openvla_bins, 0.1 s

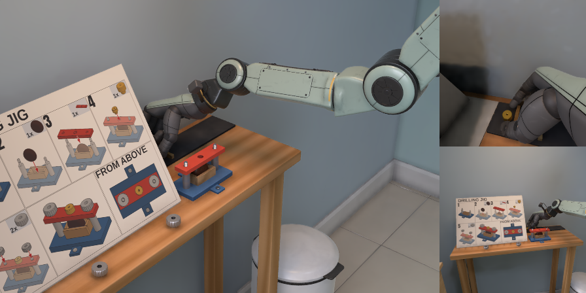R -160 16 1479, -41 91 2, -74 -35 58, 18, tips 20 30 149, 20 82 151, 8 53 89, -13 49 80. Base. Camera 801, 0 -86 -51

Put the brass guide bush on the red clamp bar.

127 130 128 128 128 128 39 128 128 128 128 128 128 128 128 128 128 128 128 128 128 128
